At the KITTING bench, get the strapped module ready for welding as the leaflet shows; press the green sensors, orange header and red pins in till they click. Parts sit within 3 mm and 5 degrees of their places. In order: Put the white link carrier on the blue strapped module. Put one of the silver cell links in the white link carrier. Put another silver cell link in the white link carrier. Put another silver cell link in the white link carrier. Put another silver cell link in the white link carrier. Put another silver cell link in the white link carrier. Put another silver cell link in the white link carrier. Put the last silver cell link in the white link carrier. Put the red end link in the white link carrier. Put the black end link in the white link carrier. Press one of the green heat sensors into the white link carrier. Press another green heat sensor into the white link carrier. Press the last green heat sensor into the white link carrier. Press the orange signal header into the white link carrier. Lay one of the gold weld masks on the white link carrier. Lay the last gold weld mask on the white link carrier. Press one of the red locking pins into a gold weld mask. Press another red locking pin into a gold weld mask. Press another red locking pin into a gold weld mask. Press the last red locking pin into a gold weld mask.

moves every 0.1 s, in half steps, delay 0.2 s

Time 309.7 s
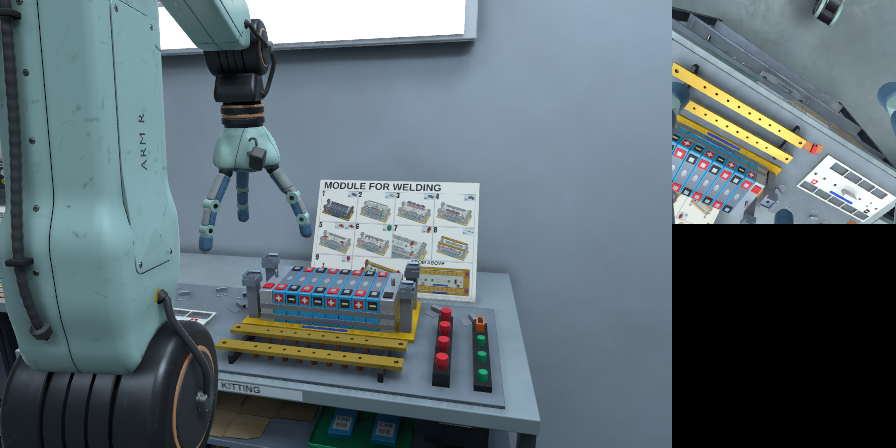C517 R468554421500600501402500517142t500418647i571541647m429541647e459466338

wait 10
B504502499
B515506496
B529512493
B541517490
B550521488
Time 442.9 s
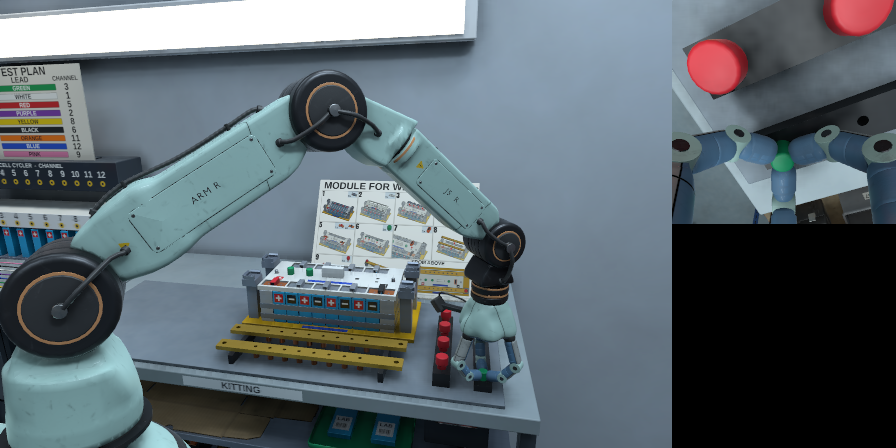C517 R562627430500600499592500540010t500486632i511506632m489506632e494512412

R447420567
R436426581t500511492i484491486m516491486
R431436588t500513491i483490484m518490484
R426442593t500514490i481489482m519489482
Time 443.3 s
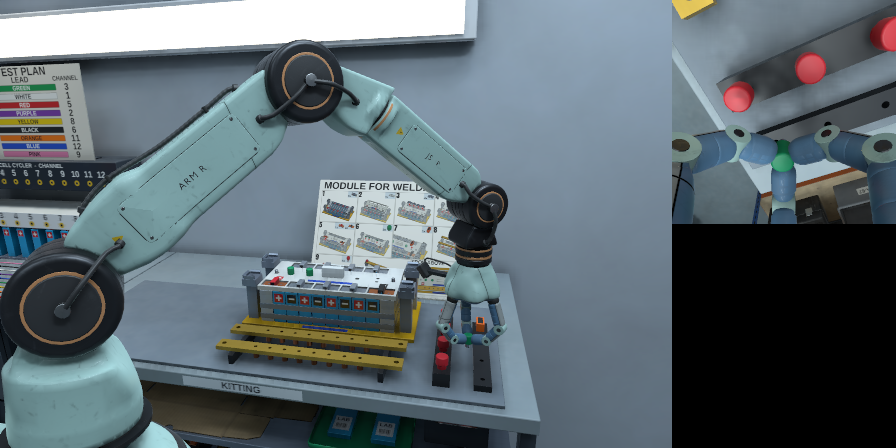C517 R554612439500600500592500540010t500486632i511506632m489506632e485502414

R425448597
R422454598
R422462600
R422472600
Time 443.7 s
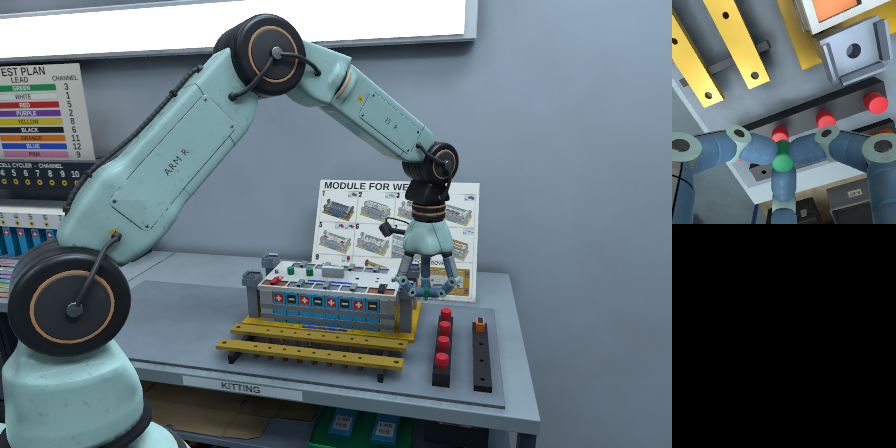C517 R539599459501600500592500540010t500486632i511506632m489506632e473495421

R419482604
R422498600
R433528586
R447552569
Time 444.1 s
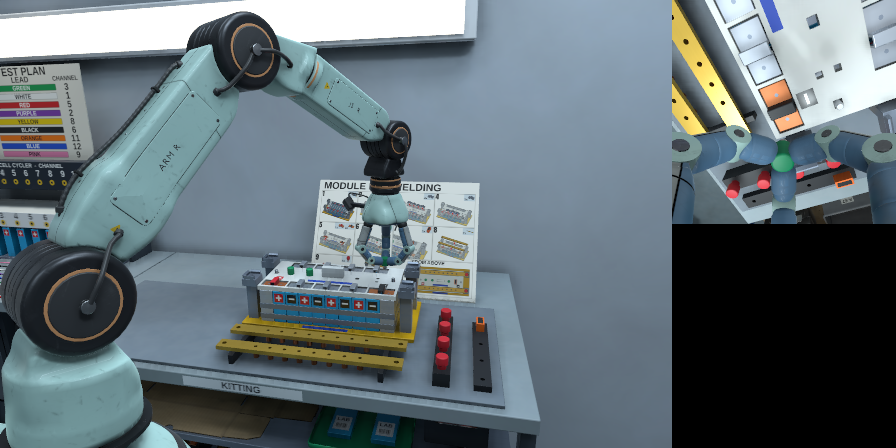C517 R521593482500600499592500539010t500486632i511506632m489506632e463493428

R469554541
R489540514
R500520502502500498500
hold
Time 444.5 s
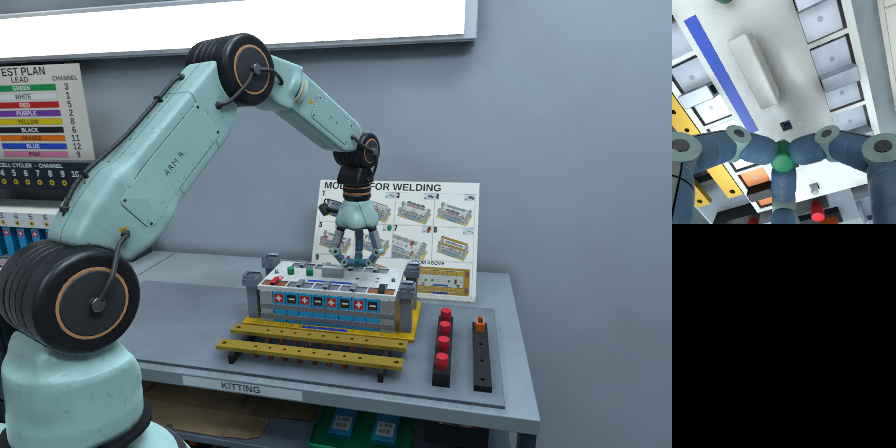C517 R510601497500600499592501540010t500486632i511506632m489506632e461499437

hold
R500502500
R502504500
R502508500
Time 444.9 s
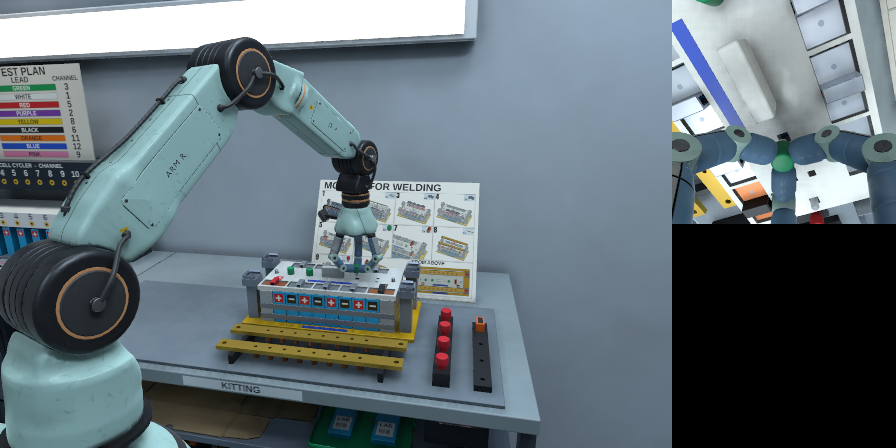C517 R510604497500600500592500540010t500486632i511506632m489506632e461500437

R502510500
R500510500
R500508500
R500508500
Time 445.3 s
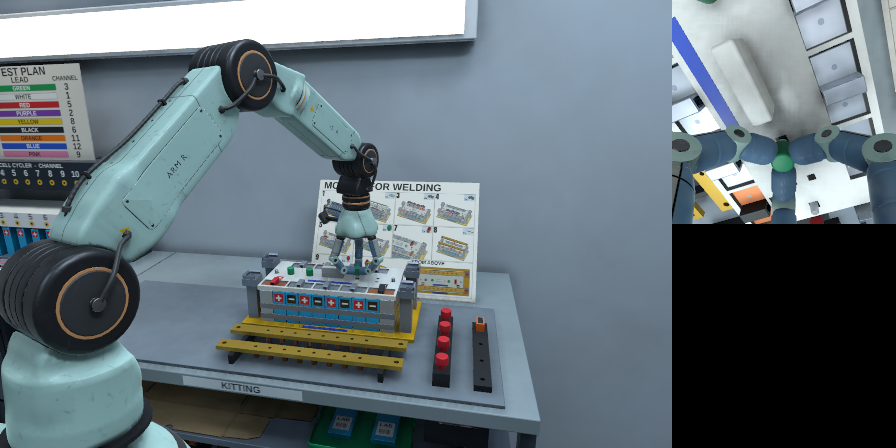C517 R510605497500600500592500540010t500486632i511506632m489506632e461501438

R500510500
R500510500
R500510500
R500512500
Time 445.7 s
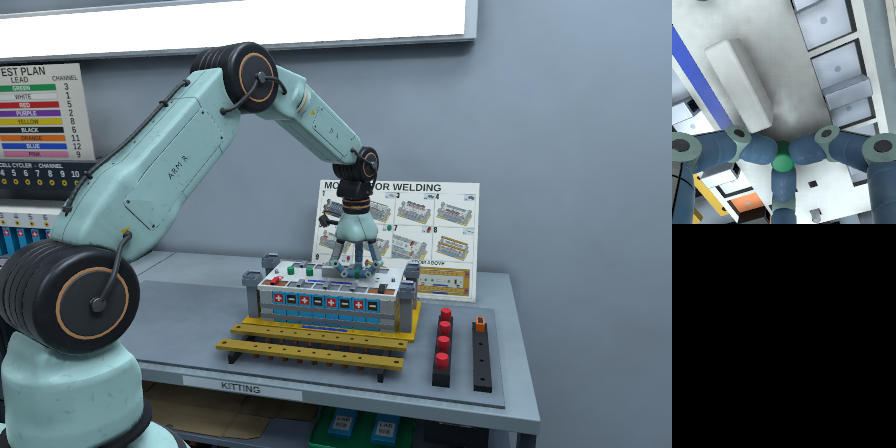C517 R510607497500600500592500540010t500486632i511506632m489506632e462502438

R500516500
R500520500
R500524500
R500526500
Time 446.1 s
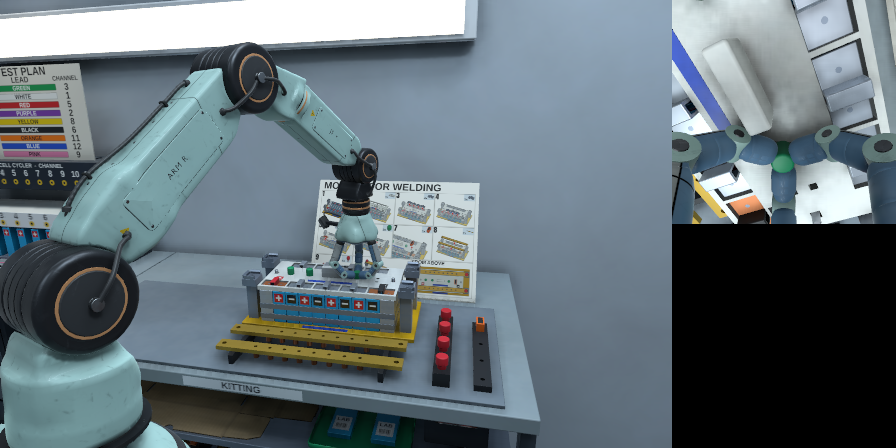C517 R510608497501600501592499540010t500486631i511506632m489506632e462502439

R500500500
hold
R502502502
hold
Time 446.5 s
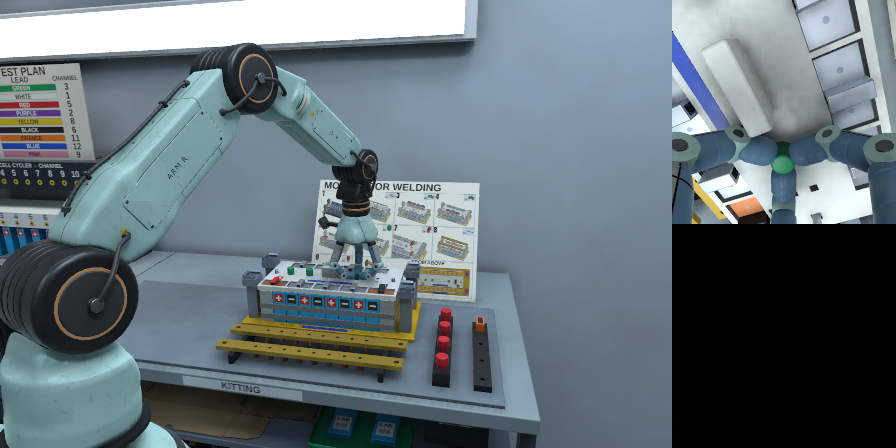C517 R510608497500600500592499540010t500486631i511506632m489506632e462502439

hold
hold
R500498500
R500496500
R500494500
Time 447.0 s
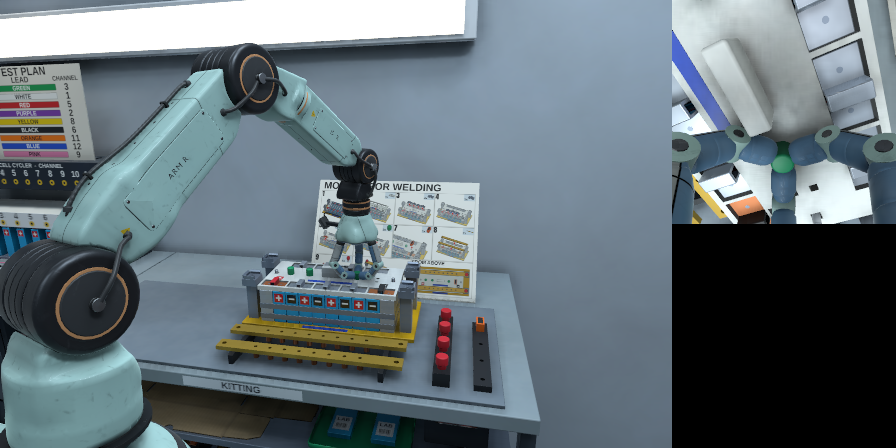C517 R510608497500600500592500540010t500486631i511506632m489506632e462502439

hold
hold
hold
Rt500511493i485491488m516491488
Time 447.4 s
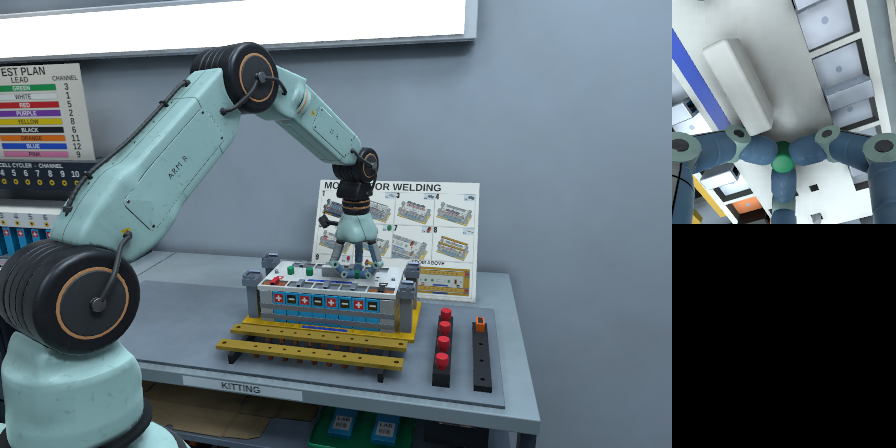C517 R510607497500600500592500540010t500486631i511506632m489506632e462501438

Rt500504498i494497497m506497497
Rt500499500i501500500m499500500
Rt500497500i503502500m497502500
Rt500495499i504502499m496502499
R500500500
Rt500499500i503502500m497502500
Rt500500501
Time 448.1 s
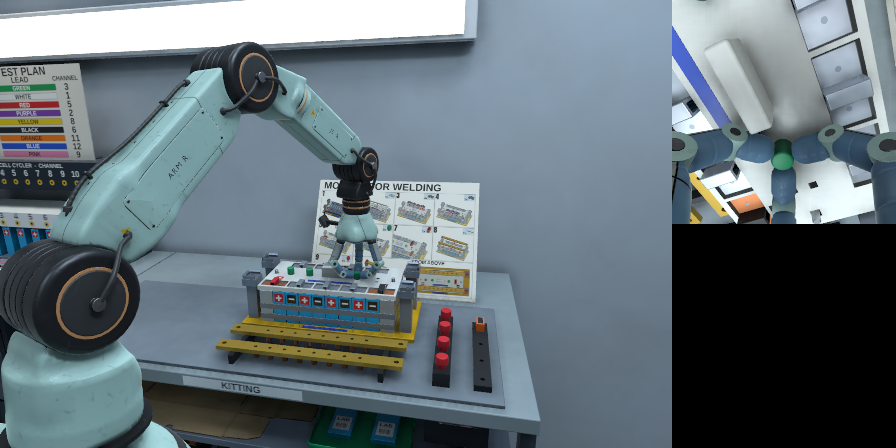C517 R510607497500600500592499540016t500483632i513508632m486508632e462501438

R500498500t500500501
R500488500
R500474500
R500454500
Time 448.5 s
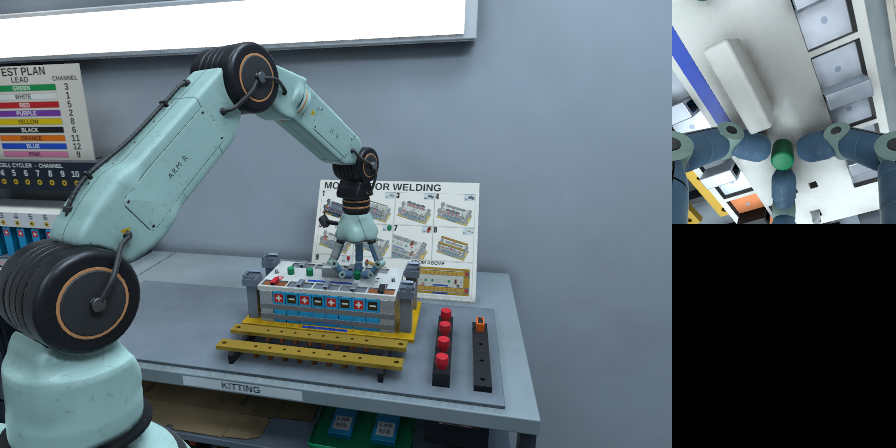C517 R510607497500600500592500540022t500481632i516510632m484509632e462501438

R500442498
R500450498
R500466500
R500484502
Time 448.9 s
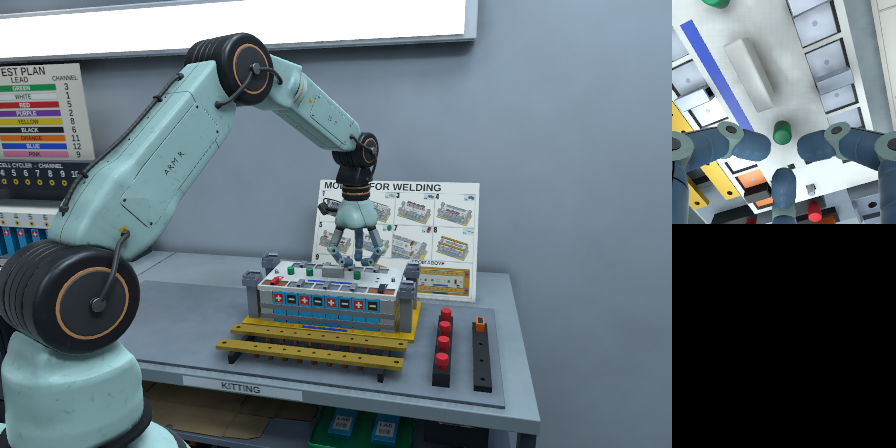C517 R510598497501600500592499540022t500481632i516510632m484509632e460498436

hold
R500500500
hold
hold
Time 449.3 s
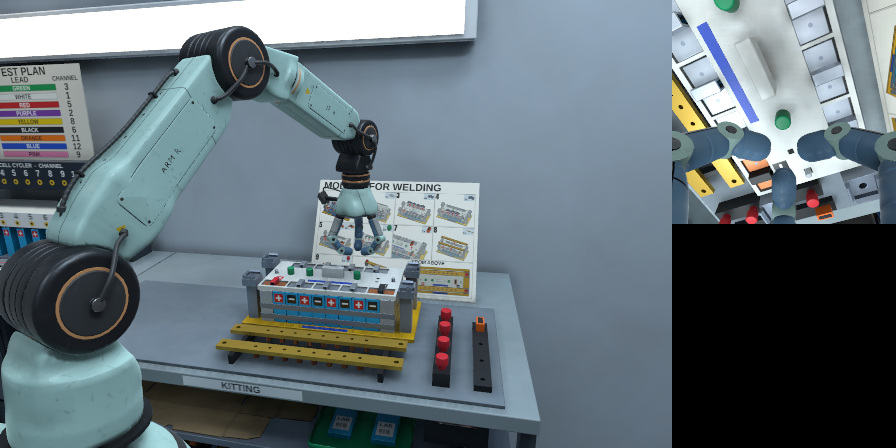C517 R510594497500600500592500540022t500481632i516510632m484509632e459496435

B500495500
B500487500
B500479501
B500473501
Ri501500501 B499471501
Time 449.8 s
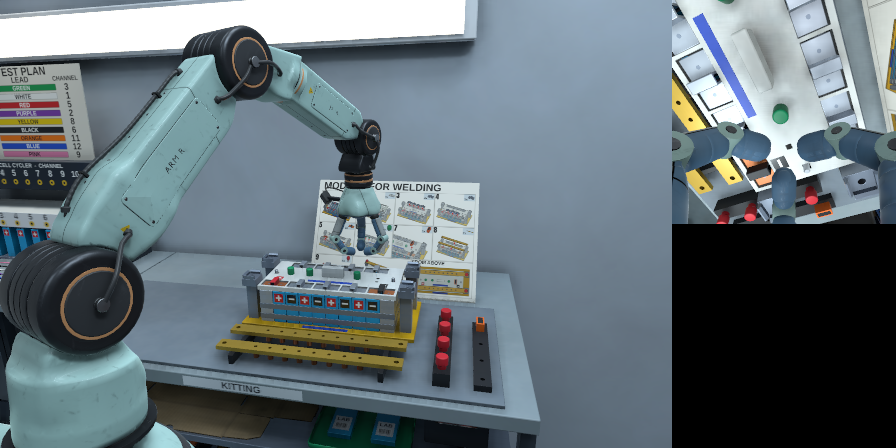C517 R513593497501600500592499540022t500481632i516510632m484509632e461496434

B499472501
B500476501
B500483501
B500492500
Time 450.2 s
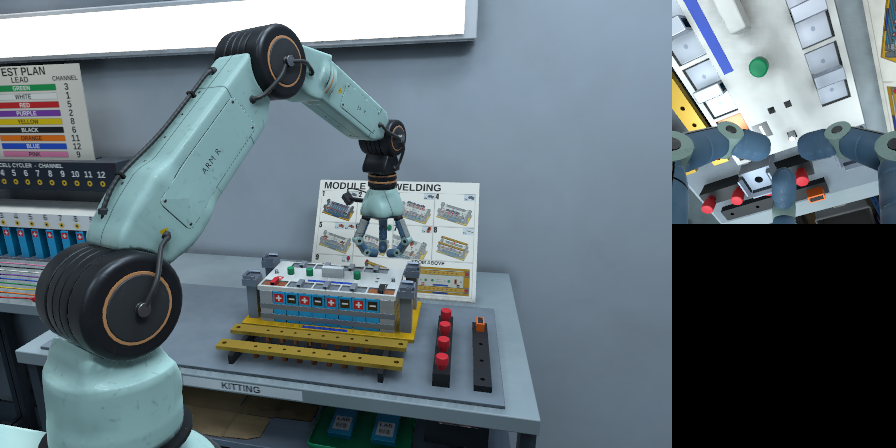C517 R525594493500600500592500540022t500481632i517510633m484509632e473496431

hold
hold
hold
hold
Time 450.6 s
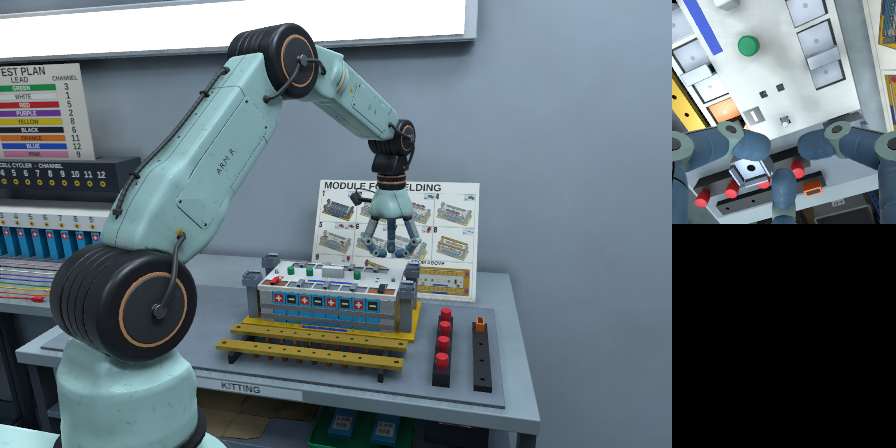C517 R528594493500600500592500540022t500481632i517510633m484509632e477496430

hold
hold
R505494497500492500500t500496501i503502500m496502501
R513490495500482500500t500494501i505503500m495503501
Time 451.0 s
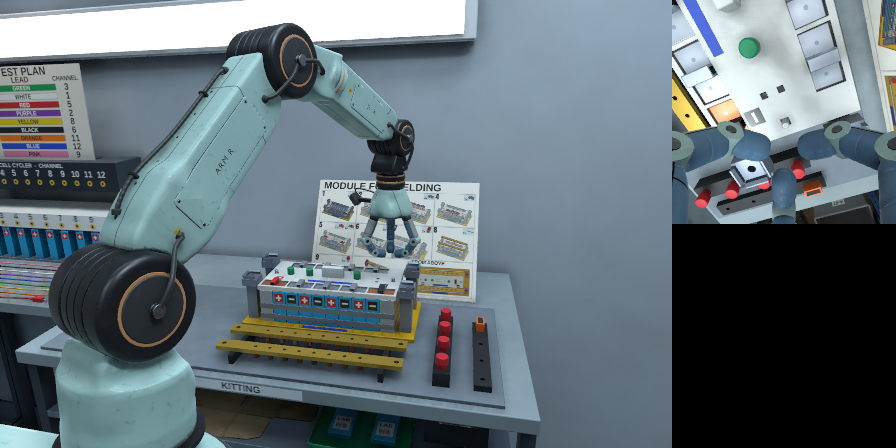C517 R528594493500600500592500540022t500481632i517510633m484509632e477496430

R526494491500460500500t500495500m495503500
R537502487500440500500
R546510483500426500500
R549516482500420502500
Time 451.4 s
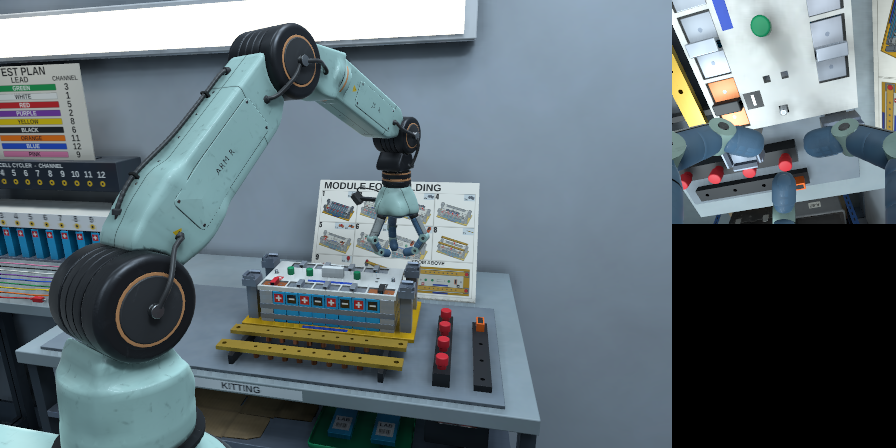C517 R532592491501600500581499559033t500475633i521512633m479512633e478497430

R549518482500418502500
R549522482500416500500
R551524482500416500500
R549526482500416500500
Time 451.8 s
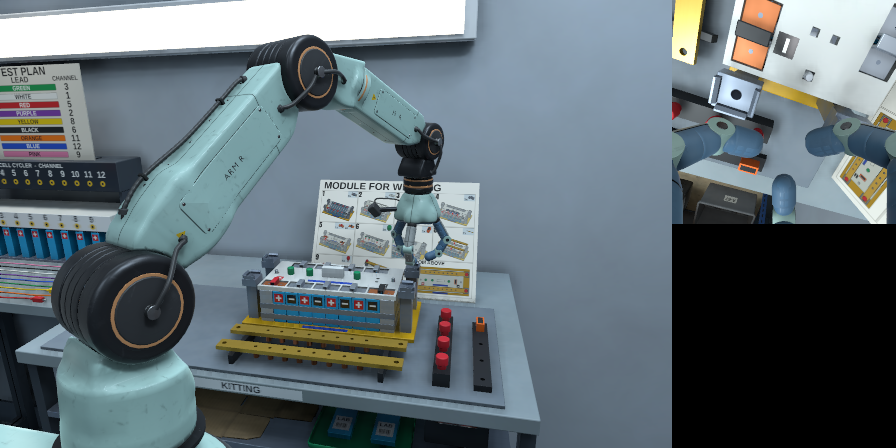C517 R542596487500600500534500594034t500475632i522513633m478513632e484501430

R551528482502416500500
R549530482502416500500
R549532480500418500500
R549534482500418498500
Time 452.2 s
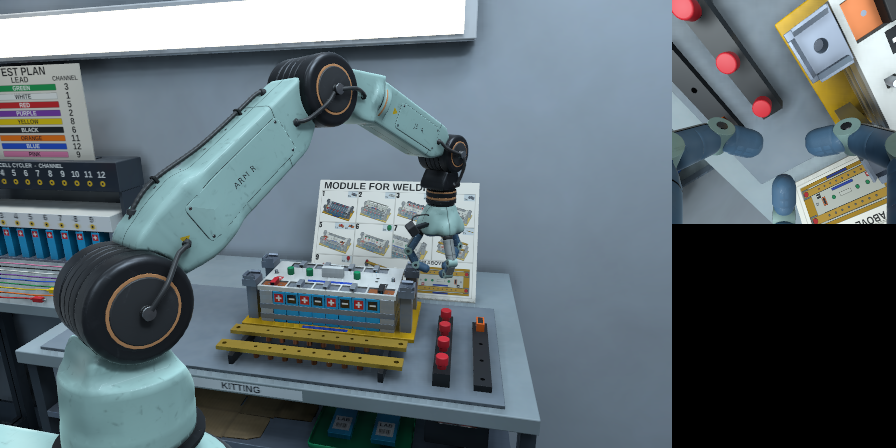C517 R553602483500600500471500596034t500475632i522513633m478513632e491506429

R551538482500416498500
R548542483500418500500
R544548483500424500500
R540552484502432500500
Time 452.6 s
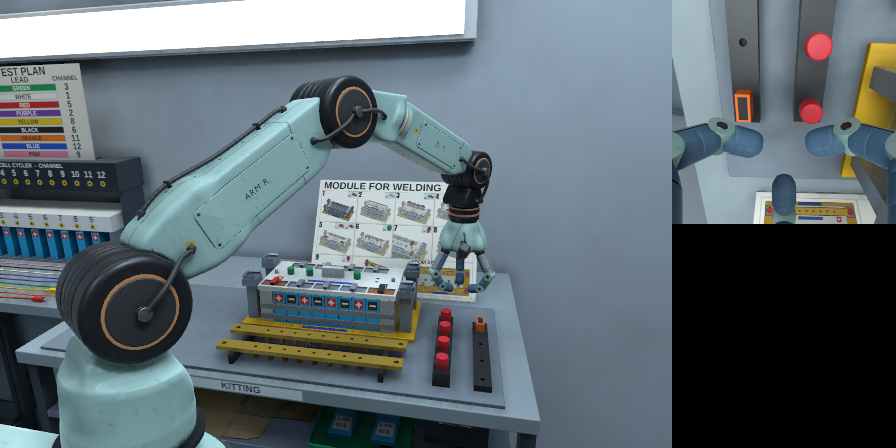C517 R564609479500600500421500561034t500475632i522513633m478513632e498514429

R529546490502458500500
R515538495500484500500
R504520499
R500506500500500498500
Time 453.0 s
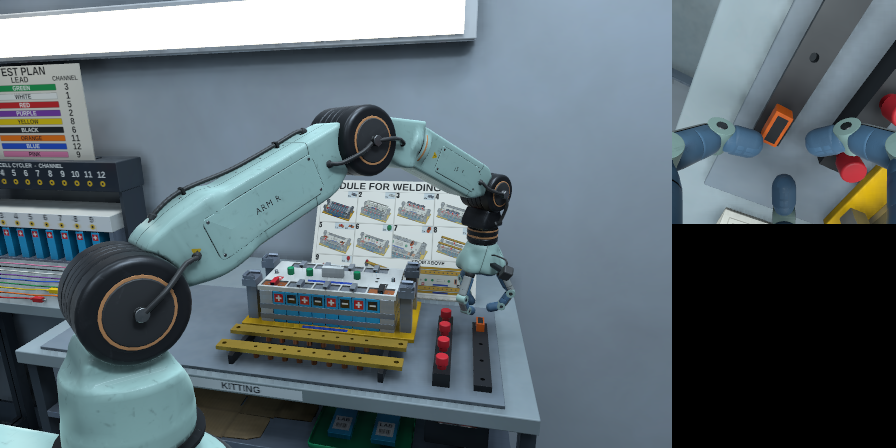C517 R571620476499600500403499525034t500475632i522513633m478513632e505524429

hold
R500500500
R500502500
R500512500
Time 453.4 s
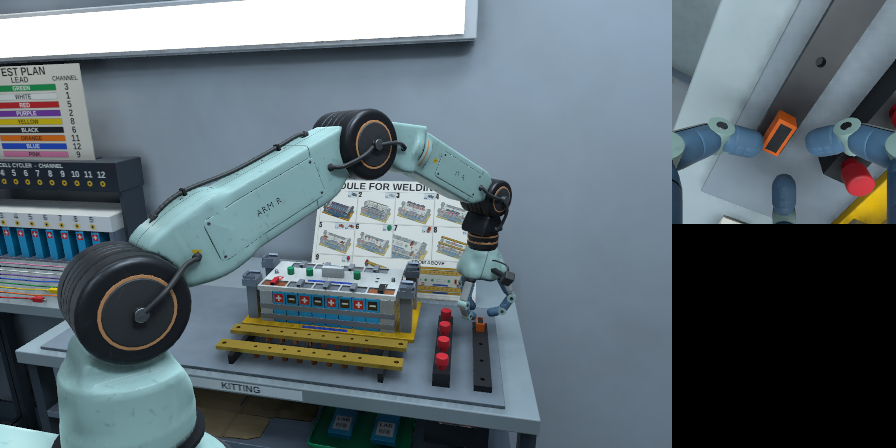C517 R572621476500600500403500524034t500475632i522513633m478513632e506526429

R498524502
R500530502
R500528500
R500516500
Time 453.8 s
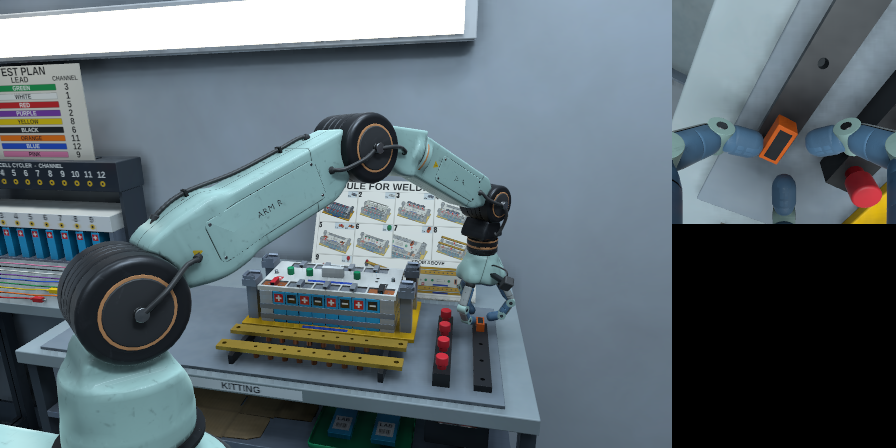C517 R571625476500600500403500524034t500475632i522513633m478513632e506527430

hold
hold
Rt500506500i495497499m504498500
hold
Ri495497500m504498500
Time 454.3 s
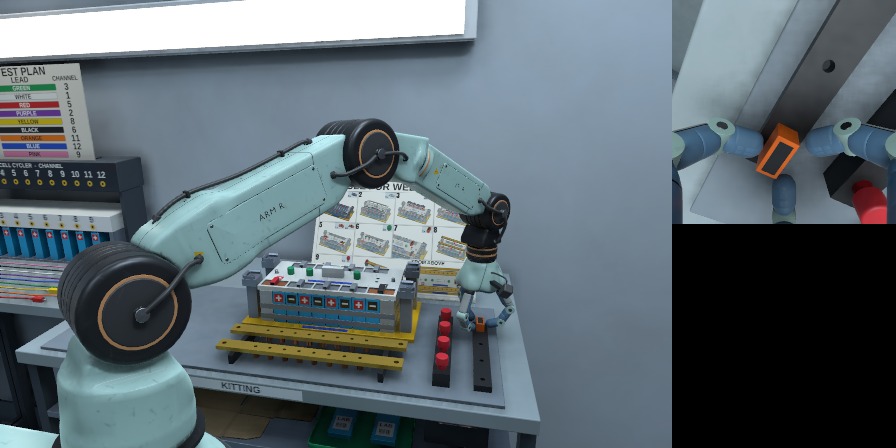C517 R571628476500600500403500524034t500475632i522513633m478513632e506529430

Rt500503500i496498500m504497500
Rt500498500i500501500m504497500
Ri499500500m500499500
Rt500505496i492495495m507496495
